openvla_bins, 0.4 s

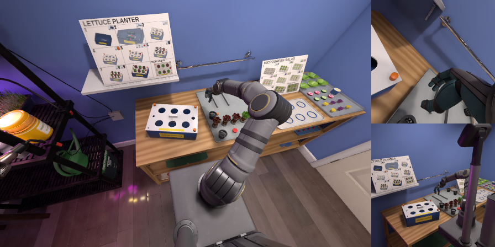R 155 -169 843, -1 58 81, -21 -80 57, 32, tips 13 17 105, 20 62 106, 5 61 105. Base. Head -13 55. Camera 1516, 0 -58 -82

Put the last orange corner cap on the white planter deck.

182 155 165 128 131 133 101 128 128 128 128 128 128 128 128 128 128 128 128 128 128
